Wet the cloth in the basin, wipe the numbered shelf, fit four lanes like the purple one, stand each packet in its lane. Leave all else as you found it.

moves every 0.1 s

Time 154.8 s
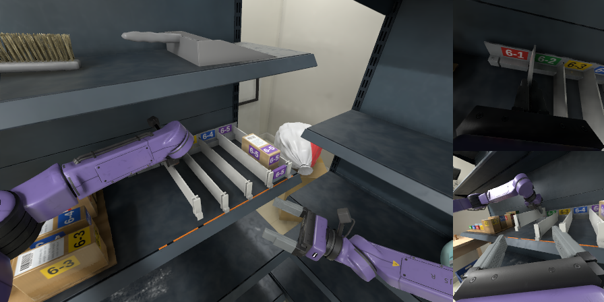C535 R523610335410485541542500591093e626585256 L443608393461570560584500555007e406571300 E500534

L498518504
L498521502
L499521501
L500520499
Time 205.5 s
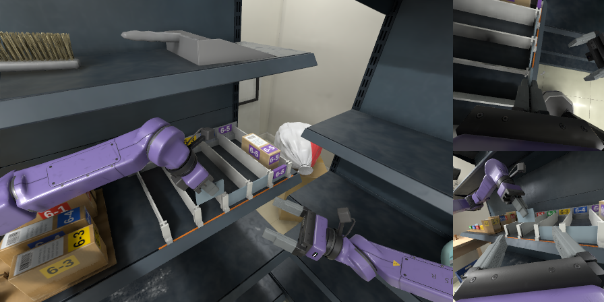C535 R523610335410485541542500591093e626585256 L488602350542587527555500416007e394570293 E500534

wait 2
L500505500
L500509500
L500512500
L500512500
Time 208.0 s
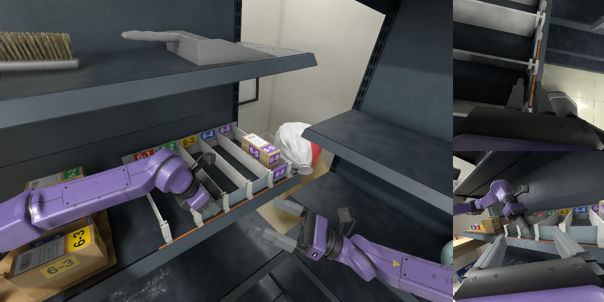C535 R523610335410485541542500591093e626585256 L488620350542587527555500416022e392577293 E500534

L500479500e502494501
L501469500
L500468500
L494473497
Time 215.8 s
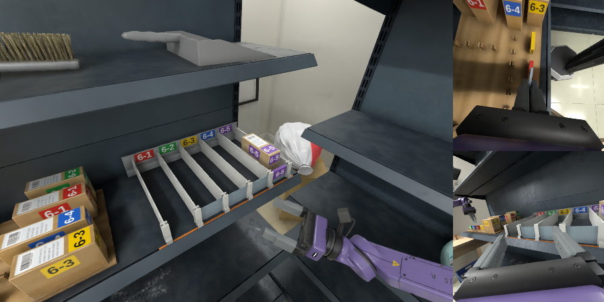C535 R523610335410485541542500591093e626585256 L349600273547585524545500411007e374570195 E500534

L576491512501505496500
L575493513501505496500
L575494514501505497500e503518493
L574495516500505497500
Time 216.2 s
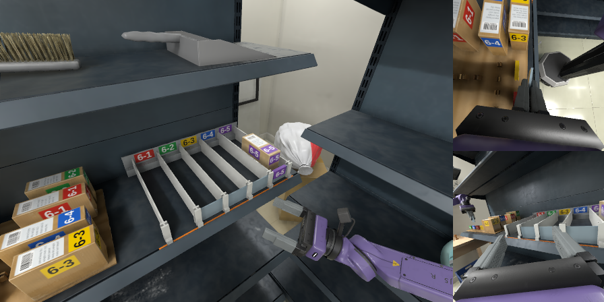C535 R523610335410485541542500591093e626585256 L372598277551583522540500408007e376576191 E500534

L574496518500505498500
L574498520500504498500
L573499523500503498500e486513520
L572499525500503498500
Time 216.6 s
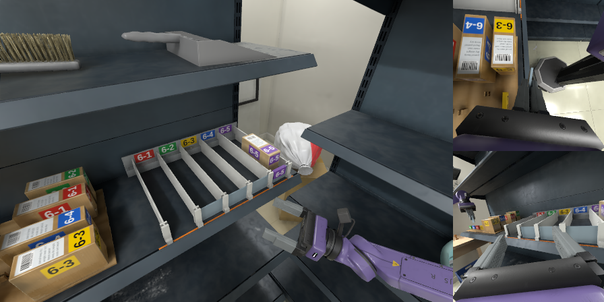C535 R523610335410485541542500591093e626585256 L395597283553582520536499407007e373581194 E500534

L571499528
L570499530500501499500
L568500533500500500500
L567501536500499500500
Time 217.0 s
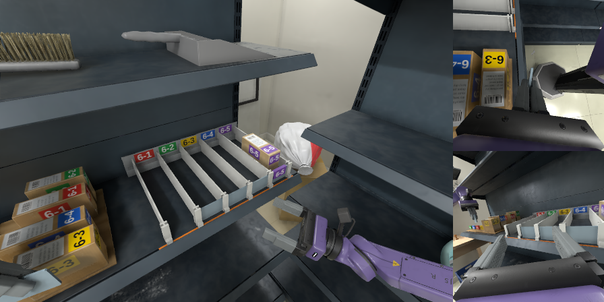C535 R523610335410485541542500591093e626585256 L417597292554582518534498406007e367583207 E500534

L565501539500498501500
L563501542500497501500
L562500545500495501500
L560501548500494502500
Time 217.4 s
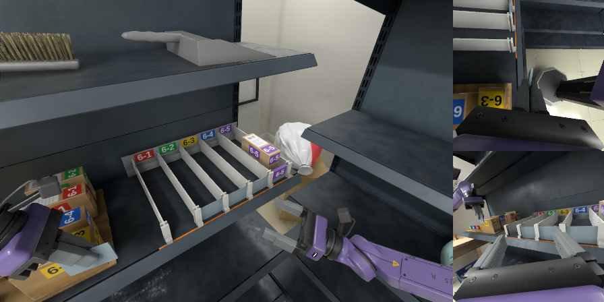C535 R523610335410485541542500591093e626585256 L437598304552584518537498407007e362580230 E500534

L558501551500492502500
L555503554500491502500e517493587
L553505555501490502500e525496583
L550508555501490502500
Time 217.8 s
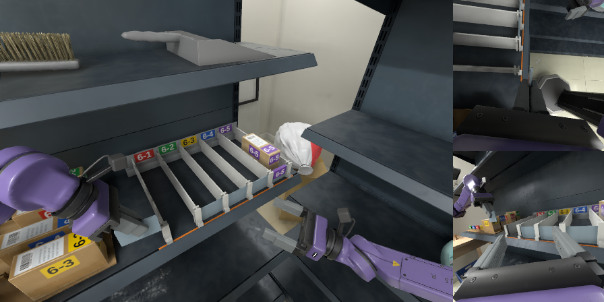C535 R523610335410485541542500591093e626585256 L454598320548585522545498411007e366577257 E500534

L546510553501490503500
L537510545500491502500
L528510535500493502500
L517506522
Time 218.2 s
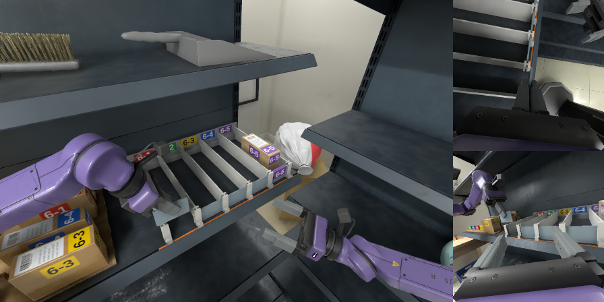C535 R523610335410485541542500591093e626585256 L467602334543586526553499415007e375576276 E500534

hold
L503501504
hold
hold
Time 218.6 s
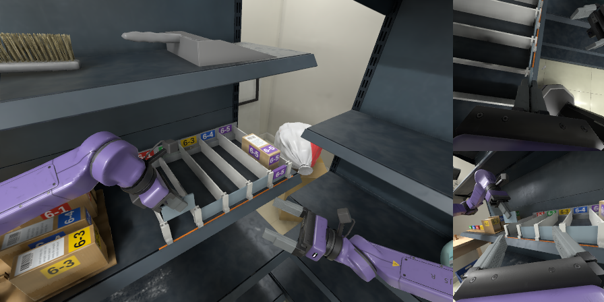C535 R524610335410485541542500591093e626585256 L469603337542586527554500416007e377576279 E500534

hold
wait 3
L500504500
L500509501
L500513501
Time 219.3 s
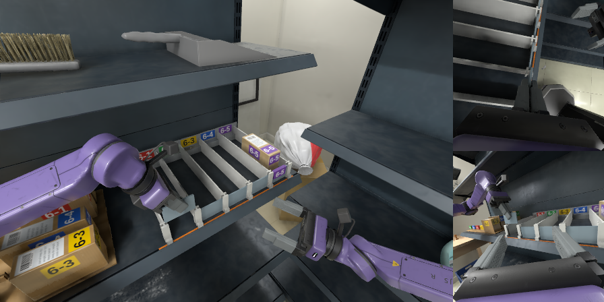C535 R523610335410485541542500591093e626585256 L469604337542587527554500416007e377577279 E500534

L500513501
L500509500
hold
hold
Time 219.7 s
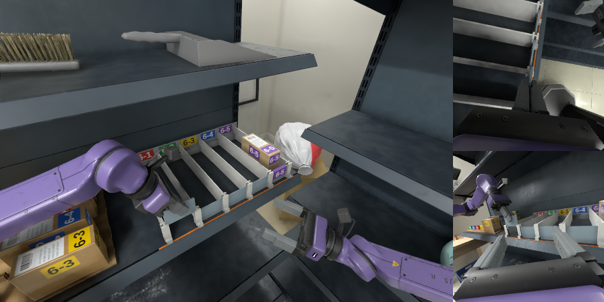C535 R523610335410485541542500591093e626585256 L469607337542587527554500416007e377578278 E500534

hold
L500510500
L500520500
L500530499
L500532499
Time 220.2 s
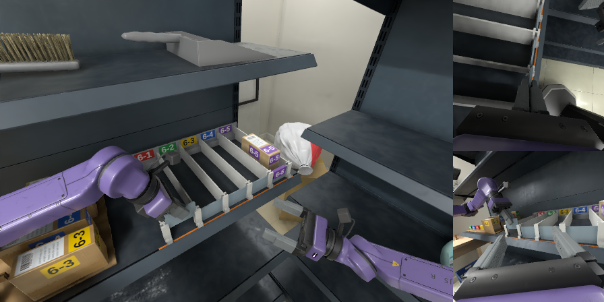C535 R523610335410485541542500591093e626585256 L469612337542587527554500416007e377579278 E500534

L500528500
L500523500
L500514500
L500507499500500500515
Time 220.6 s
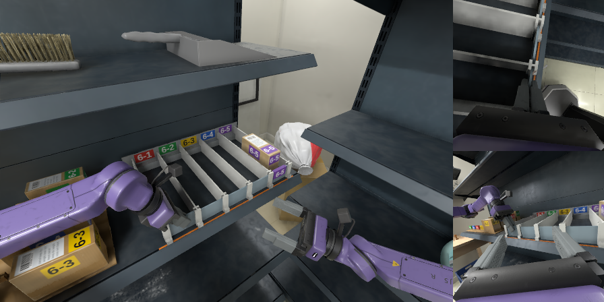C535 R523610335410485541542500591093e626585256 L469620337542587527554500416007e376582277 E500534

hold
hold
L500500500
hold
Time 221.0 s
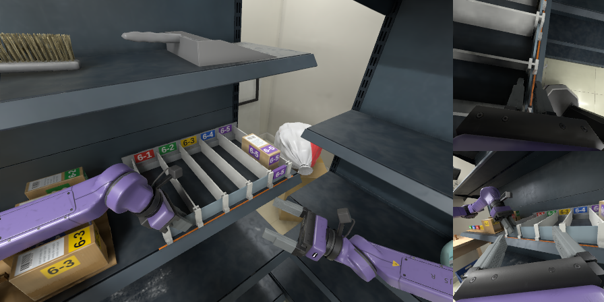C535 R523610335410485541542500591093e626585256 L469620337542586527554500416022e376582277 E500534

hold
hold
hold
hold
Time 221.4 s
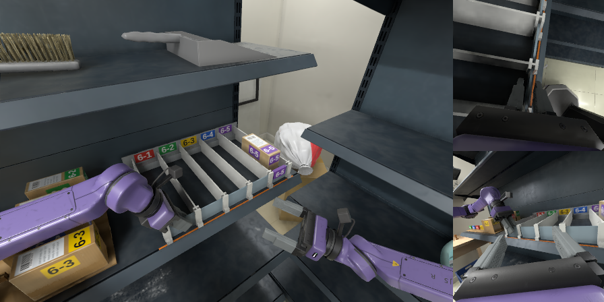C535 R523610335410485541542500591093e626585256 L469620337542586527554500416022e376582277 E500534

L500489500
L500479500
L501469501
L501468500
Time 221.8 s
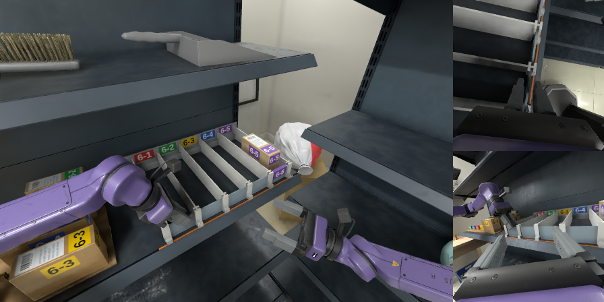C535 R524610335410485541542500591093e626585256 L469614337542586527554500416022e376580277 E500534

L494471497
L483476492501500499500
L468477485502501497500
L455475479503502496506
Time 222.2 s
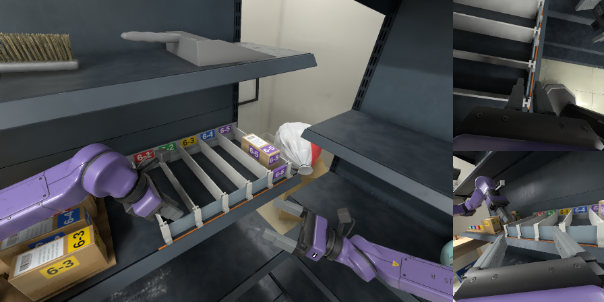C535 R523610335410485541542500591093e626585256 L464606335544585528554500416022e374578274 E500534

L445474474503503495500
L439476470503503495500
L436480468503503495500
L435484467503503495500
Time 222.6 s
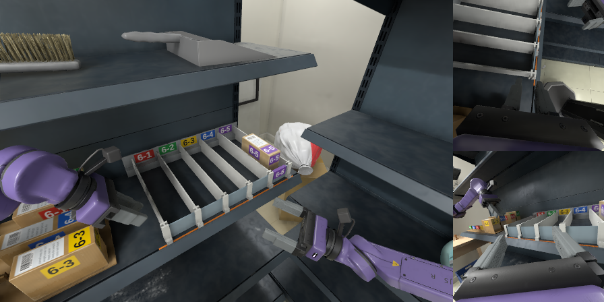C535 R524610335410485541542500591093e626585256 L445599326549582530552500414028e364578253 E500534

L434487466502503495500
L433490465502503495500
Re501500500 L433493464501503496500e502505428
L433496463
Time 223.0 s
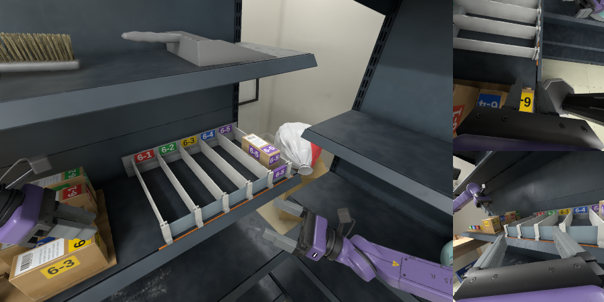C535 R524610335410485541542500591093e626585256 L424595316554578531549500413028e362580229 E500534

L433498463500502499500
L433499462499502499500
L432501462499502500500
L432503462498502501500e515498459
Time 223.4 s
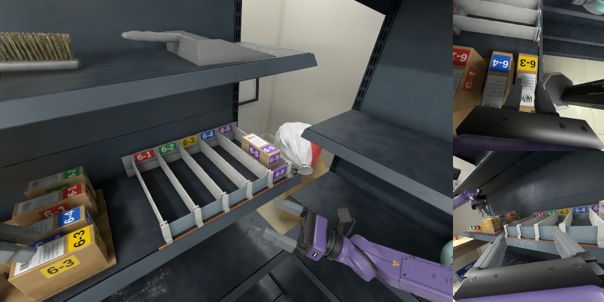C535 R524610335410485541542500591093e626585256 L403595304556578530548500412028e365581211 E500534

L432505461498501502500e515494464
L433507461497500503500e515490468
L433509461497500503500e514489473
L433511461497500504500e513487477
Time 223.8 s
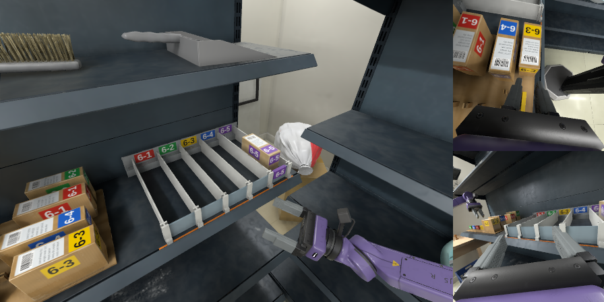C535 R523610335410485541542500591093e626585256 L382597292554579528547499412028e370579200 E500534

L433512461497499504500e512485481
L433514460497498505500e511484484
L433516460497498505500e509482489
L434518459497497506500e508483491
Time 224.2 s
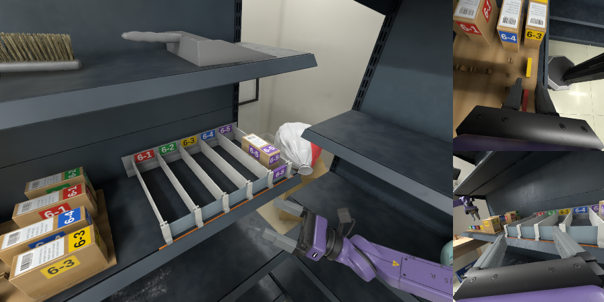C535 R524610335410485541542500591093e626585256 L361601280550582527549499413028e373575194 E500534

L436519460497497506500e506483495
L440519461497497506500
L449517466497497505500
L461514473498498504500
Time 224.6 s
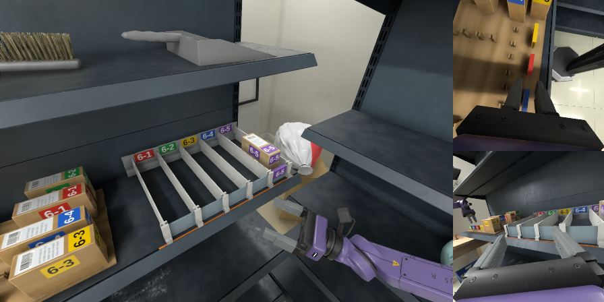C535 R524610335410485541542500591093e626585256 L343606269545585527552500414028e375570193 E500534

L476509483
hold
hold
L499501499
hold
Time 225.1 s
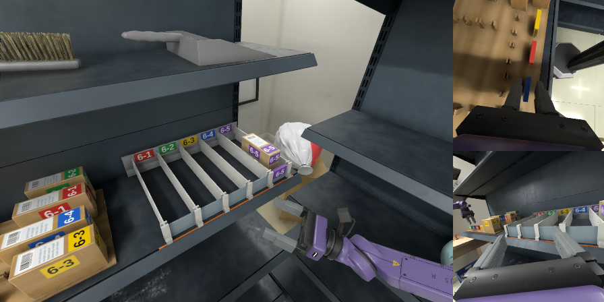C535 R523610335410485541542500591093e626585256 L338608266543586526552500415028e375569193 E500534

hold
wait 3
L500507499
L500515499
L500523499
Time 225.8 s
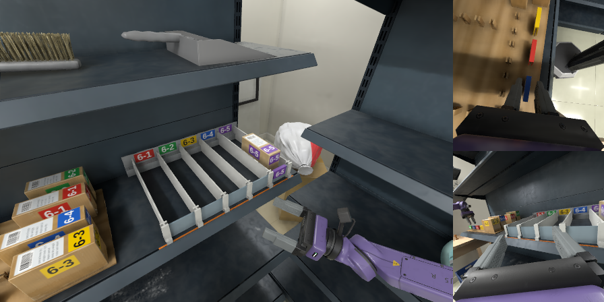C535 R523610335410485541542500591093e626585256 L338610266543586526552500415028e375570193 E500534

L500526500
L500524500
L501520500
L501513500
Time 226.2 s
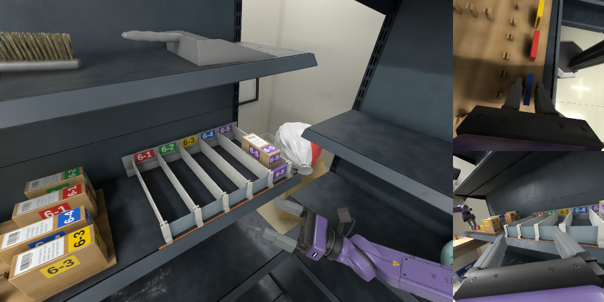C535 R524610335410485541542500591093e626585256 L339617266543586526552500415028e375573192 E500534

hold
L500502500
hold
L500500500500500500496
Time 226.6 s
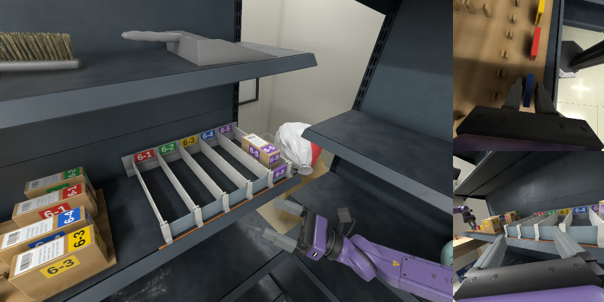C535 R524610335410485541542500591093e626585256 L339619265543586526552500415028e375574192 E500534

hold
L500500500500500500496
hold
L500499500500500500496
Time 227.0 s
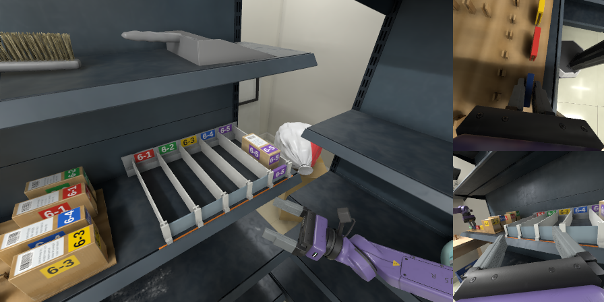C535 R524610335410485541542500591093e626585256 L339619265543586526552500415020e375574192 E500534

hold
L500500500500500500496
L500500500
L500500500500500500496
L500500500500500500505
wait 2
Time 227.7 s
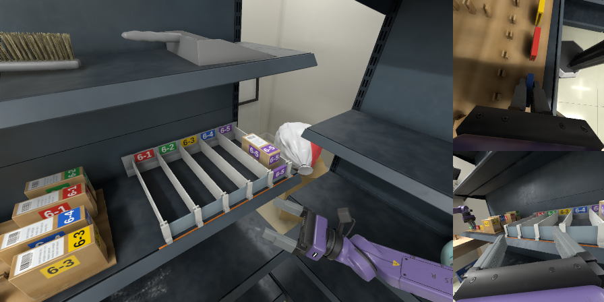C535 R524610335410485541542500591093e626585256 L339619265543586526552500415015e375574192 E500534

L499491499
L499482499
L502476501
L509474504500501499500
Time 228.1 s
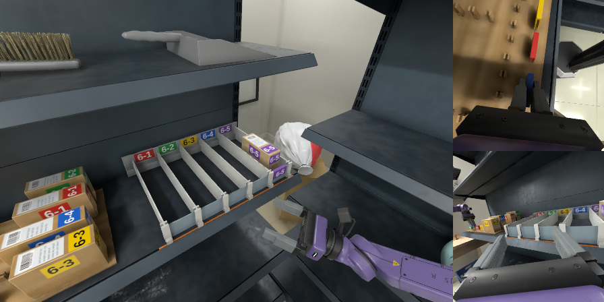C535 R524610335410485541542500591093e626585256 L339614266543586526552500415015e375572192 E500534

L520471509500504498500
L532468513501507496500e502490500
L546466517502509495500e503492498
L557467518502510494500
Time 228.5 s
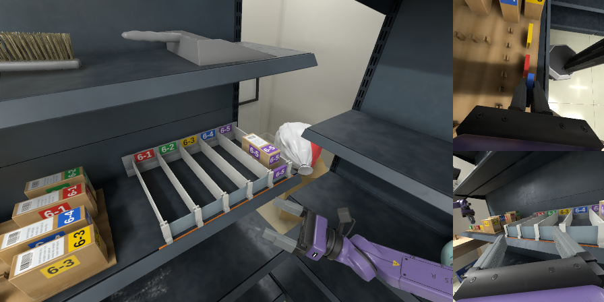C535 R524610335410485541542500591093e626585256 L349604270547585524546499411015e376570192 E500534

L566472519502510495500
L570477518502509495500
L573484518502508495500e501515495
L573488518502507496500e499517498
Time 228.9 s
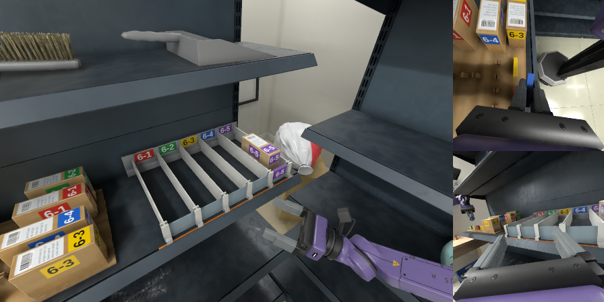C535 R523610335410485541542500591093e626585256 L370597275554582520537499407015e376572191 E500534

L574493519501507497500e496517502
L573496520501506497500e493518507
L573498522501505498500e489518514
L572500523501504498500e487516518
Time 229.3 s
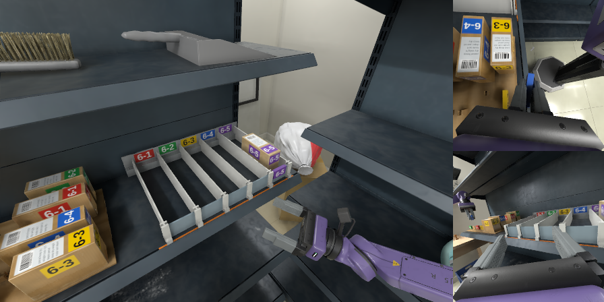C535 R523610335410485541542500591093e626585256 L393596281557581517531498405015e374577192 E500534

L572501526501504499500e483512525
L571501528
L569501532501502500500
L568501534
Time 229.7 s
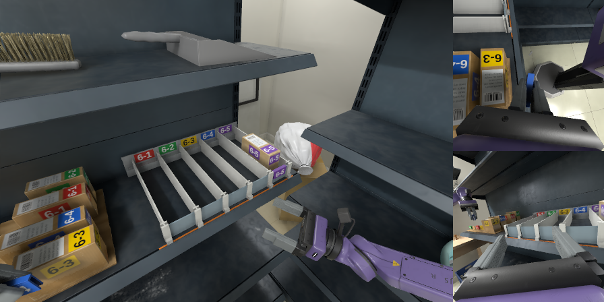C535 R523610335410485541542500591093e626585256 L415597290557581516528499404015e369581202 E500534

L566502537501500501500
L565502539501500501500
L564501541501499502500
L563501543
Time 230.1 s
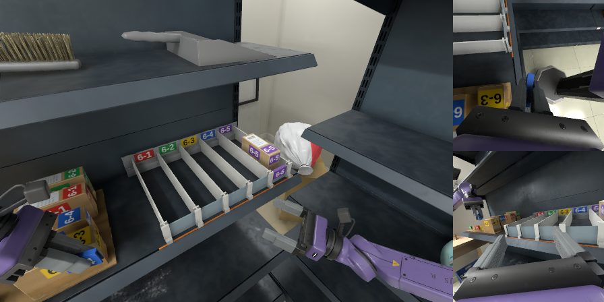C535 R524610335410485541542500591093e626585256 L435597302555582515528499404015e362580223 E500534

L562501545500498502500
L561502546500497502500
L560502547500496502500e518497589
L559502548500496502500e526498585
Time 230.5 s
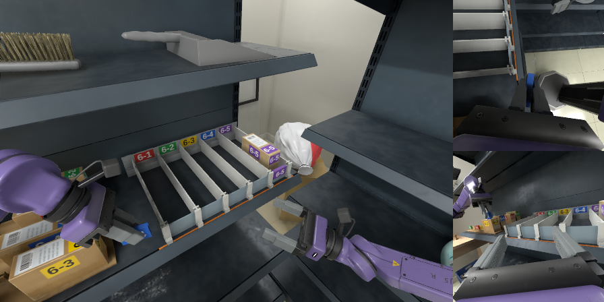C535 R523610335410485541542500591093e626585256 L454598316552584516530499405015e364578251 E500534

L559502549500495502500e533499581
L559503549500495502500
L559503549500494502500
L559504549500494501500
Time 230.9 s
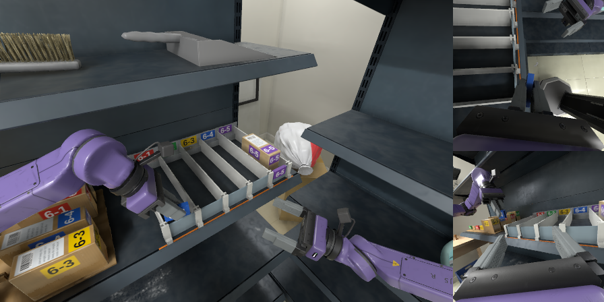C535 R524610335410485541542500591093e626585256 L472599330549585517535499406015e375577276 E500534

L559505549501494501500
L559505549501494501500
L559506549501493501500
L559507549501493501500
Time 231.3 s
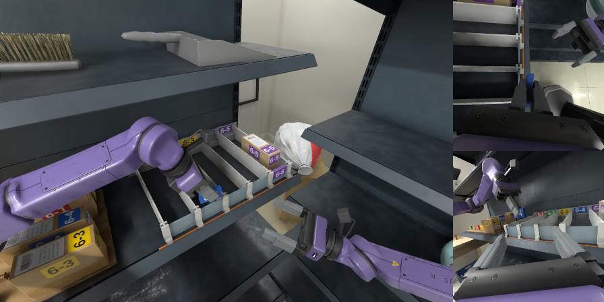C535 R523610335410485541542500591093e626585256 L490601345547586520541499409015e392575292 E500534

L559508548501493501500
L558509548501492501500
L556510547501492501500
L554511545501492500500
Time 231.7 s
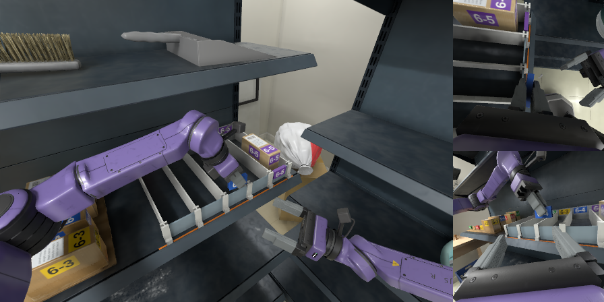C535 R523610335410485541542500591093e626585256 L509603360544587523548499412015e412573302 E500534

L549511541501493500500
L544511537501494500500
L536510531501495500500
L529509524501496500500
